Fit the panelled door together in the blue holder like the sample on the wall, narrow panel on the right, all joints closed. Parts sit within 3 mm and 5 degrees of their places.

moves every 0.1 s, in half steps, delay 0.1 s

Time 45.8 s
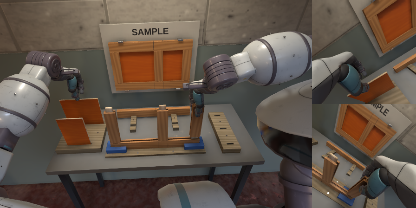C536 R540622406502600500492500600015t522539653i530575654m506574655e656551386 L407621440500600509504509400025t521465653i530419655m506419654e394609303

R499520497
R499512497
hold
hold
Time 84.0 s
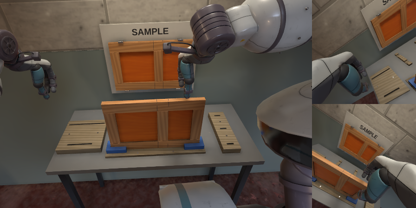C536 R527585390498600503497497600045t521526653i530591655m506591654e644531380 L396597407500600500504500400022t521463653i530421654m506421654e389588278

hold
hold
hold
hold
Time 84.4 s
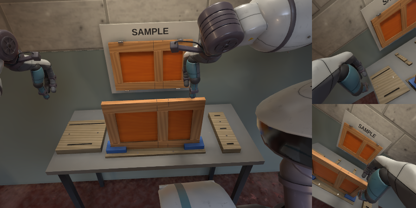C536 R529585390499600502497498600045t521526653i530591655m506591654e645531380 L395597408500600500504500400022t521463653i530421654m506421654e389588278

hold
hold
hold
hold
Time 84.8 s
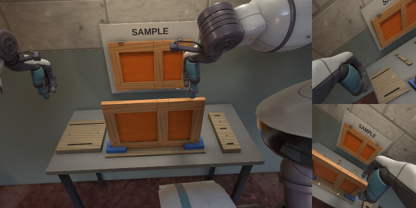C536 R529585390499600502497498600045t521526653i530591655m506591654e645531380 L395597407500600500504500400022t521463653i530421654m506421654e389588278

hold
hold
hold
hold
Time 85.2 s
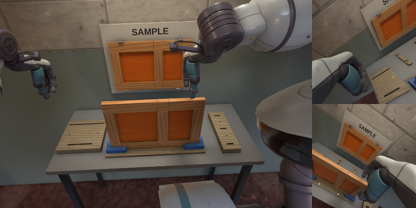C536 R529585390499600502497498600045t521526653i530591655m506591654e645531380 L395597408500600500504500400022t521463653i530421654m506421654e389588278

done
